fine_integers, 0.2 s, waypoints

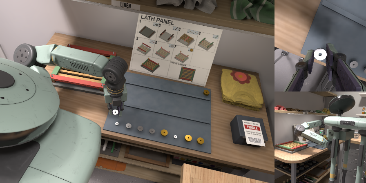R 456 -128 893, 0 0 -100, 48 -88 1, 22. Base. Camera -45 -306 1682, 62 12 -77, 28 -96 8
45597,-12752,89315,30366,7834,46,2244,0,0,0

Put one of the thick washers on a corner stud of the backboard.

49196,-9708,90754,30395,7861,28,1354,1,4,3
